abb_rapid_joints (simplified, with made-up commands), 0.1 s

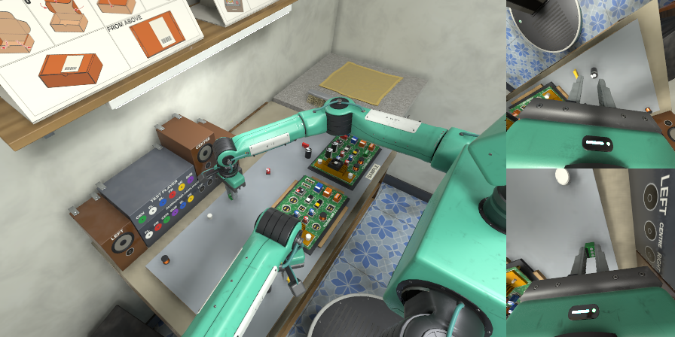R joints 84 6 -95 61 -92 82 -24, 693 22 37, -1 0 -100, 99 -17 -1, 17. L joints 96 59 -89 142 -83 91 -138, 362 218 167, 0 0 -100, 66 75 0, 29. Torso joints 641. Base. Camera 199 467 867, 45 -52 -73, -78 -62 -4
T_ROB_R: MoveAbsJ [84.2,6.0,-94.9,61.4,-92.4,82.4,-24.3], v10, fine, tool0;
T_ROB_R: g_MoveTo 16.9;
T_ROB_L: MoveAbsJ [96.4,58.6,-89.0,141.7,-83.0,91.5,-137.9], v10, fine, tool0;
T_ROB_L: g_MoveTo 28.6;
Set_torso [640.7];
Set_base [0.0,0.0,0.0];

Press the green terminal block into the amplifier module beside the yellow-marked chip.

T_ROB_R: MoveAbsJ [84.1,5.9,-94.9,61.2,-92.4,82.4,-24.5], v10, fine, tool0;
T_ROB_R: g_MoveTo 0.2;
